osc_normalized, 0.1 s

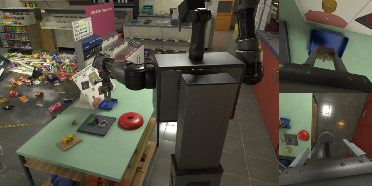R 451 -78 1393, 0 0 -100, 0 -100 0, 110. L 619 474 853, 0 0 -100, 92 -38 0, 49. Base. Camera -776 280 1623, 88 -4 -47, -5 -100 -2

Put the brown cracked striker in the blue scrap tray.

[0.000, 0.000, 0.000, 0.000, 0.000, 0.000, -1.00, 0.002, -0.001, -0.049, 0.006, 0.003, 0.000, 0.32, 0.000, 0.000, 0.000]
